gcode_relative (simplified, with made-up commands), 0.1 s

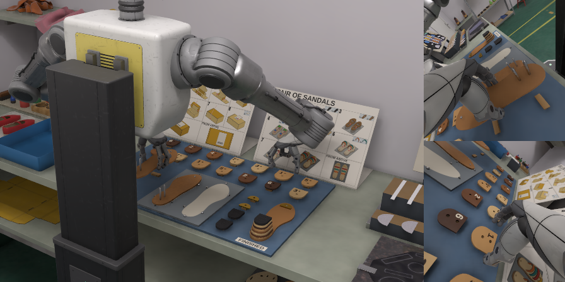R 658 -193 50, 0 0 -100, 1 100 0, 78, tips 11 4 134, 25 98 135, 6 98 135, -11 43 72. L 338 163 100, 0 0 -100, 0 100 0, 58, tips 12 -13 134, 26 -85 136, 7 -89 135, -11 -47 60. Base. Camera -1089 -947 989, 78 48 -41, 53 -85 3

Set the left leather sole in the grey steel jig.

T1 G91 G1 X0.0 Y0.0 Z0.0 A0.0 B0.0 C0.0 S77.6
T2 G91 G1 X0.5 Y-24.6 Z-0.1 A0.0 B0.0 C0.0 S43.0
